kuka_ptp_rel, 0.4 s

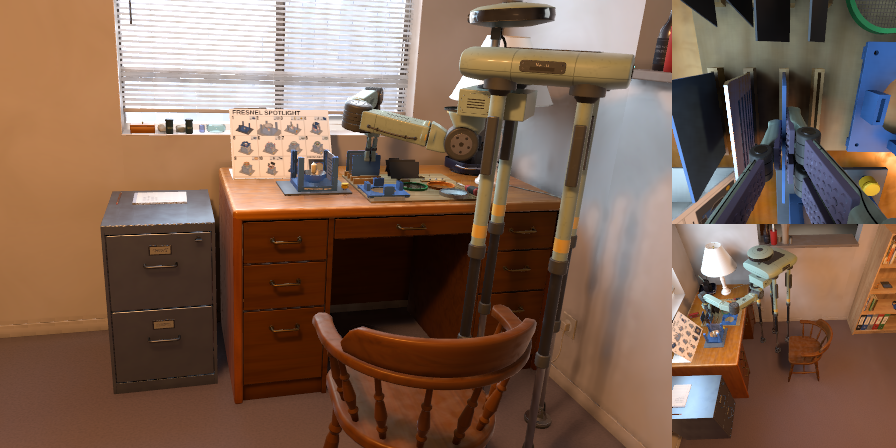R joints -14 98 84 95 82 95 58, 670 -294 107, 0 0 -100, -65 76 0, 3. Torso joints 605. Base. Camera -252 1900 576, 41 -86 -31, -89 -45 5

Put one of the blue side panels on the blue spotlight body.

PTP_REL {A1 0.02, A2 0.25, A3 -0.25, A4 -0.12, A5 -0.26, A6 0.24, A7 0.03}
GRIP(0.0)
